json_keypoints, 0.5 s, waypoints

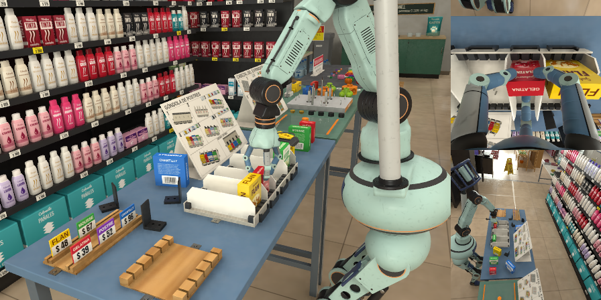R 249 281 97, 3 0 -100, 41 91 1, 40, tips 0 -26 146, 22 10 145, -29 17 147. Base. Camera -217 1225 565, 50 -79 -35, -85 -53 -3
{"arm": {"points": [245.9, 280.7, 217.4, 236.7, 253.9, 97.0, 261.3, 308.7, 97.9], "thumb": [0.0, -26.2, 145.5], "index": [22.5, 9.8, 145.1], "middle": [-28.7, 16.9, 147.3]}, "base": [0.0, 0.0, 0.000]}

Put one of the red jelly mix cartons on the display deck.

{"arm": {"points": [242.1, 278.9, 213.4, 238.9, 260.0, 92.7, 258.8, 301.2, 94.4], "thumb": [0.0, -26.2, 145.0], "index": [22.0, 10.2, 144.6], "middle": [-27.6, 16.5, 146.8]}, "base": [0.0, 0.1, 0.000]}
